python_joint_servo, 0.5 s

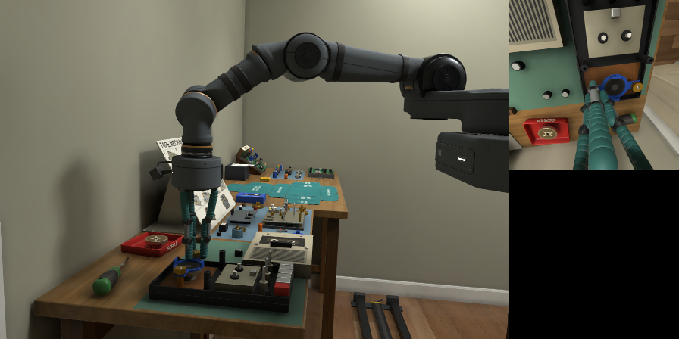R joints 50 -66 76 50 -17 63 143, 641 18 61, 1 0 -100, -59 80 -1, 21. Torso joints 852. Base. Camera 399 845 350, 14 -98 -13, -99 -15 3
arm.servo_j([0.873, -1.156, 1.326, 0.871, -0.299, 1.095, 2.494])
arm.gripper.move(0.021)
torso.move(0.852)
base.move(0.000, 0.000, 0.000)

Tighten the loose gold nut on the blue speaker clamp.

arm.servo_j([0.887, -1.171, 1.340, 0.838, -0.306, 1.121, 2.672])
arm.gripper.move(0.012)
